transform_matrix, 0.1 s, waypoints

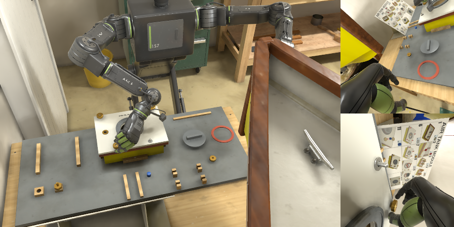R 541 -293 130, -7 -79 -61, 100 -9 1, 20, tips 15 22 124, 15 71 125, 6 43 74, -10 40 66, -21 39 60. L 498 296 190, 1 0 -100, -68 73 -1, 22, tips 15 -21 124, 15 -73 125, 7 -43 74, -10 -40 66, -21 -39 60. Base. Camera 1373 -308 1095, -69 18 -70, 25 97 1
right matrix: 0.060 0.996 -0.065 0.541 0.609 -0.089 -0.788 -0.293 -0.791 0.008 -0.612 0.130; gripper: 0.020; thumb: 0.015 0.022 0.124; index: 0.015 0.071 0.125; middle: 0.006 0.043 0.074; ring: -0.010 0.040 0.066; little: -0.021 0.039 0.060
left matrix: -0.729 -0.685 0.007 0.498 -0.685 0.729 -0.003 0.296 -0.003 -0.007 -1.000 0.190; gripper: 0.022; thumb: 0.015 -0.021 0.124; index: 0.015 -0.073 0.125; middle: 0.007 -0.043 0.074; ring: -0.010 -0.040 0.066; little: -0.021 -0.039 0.060
base: 0.000 0.000 0.000

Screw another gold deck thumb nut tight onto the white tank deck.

right matrix: -0.249 0.916 0.315 0.537 0.571 0.401 -0.716 -0.295 -0.782 0.002 -0.623 0.130; thumb: 0.014 0.022 0.125; middle: 0.006 0.044 0.074; ring: -0.009 0.040 0.066
left matrix: -0.734 -0.679 0.013 0.497 -0.679 0.734 -0.001 0.296 -0.009 -0.010 -1.000 0.191; gripper: 0.023; thumb: 0.015 -0.020 0.124; ring: -0.010 -0.041 0.065
base: -0.001 0.000 0.000
